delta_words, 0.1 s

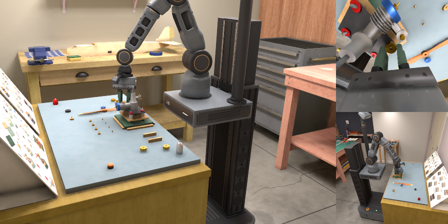R -182 449 1363, -2 98 -18, -100 0 7, 24. Base. Camera 550, 1 34 94, 100 -2 0

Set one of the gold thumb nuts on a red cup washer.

R down 2 tipaway 0 open 13 B500500500
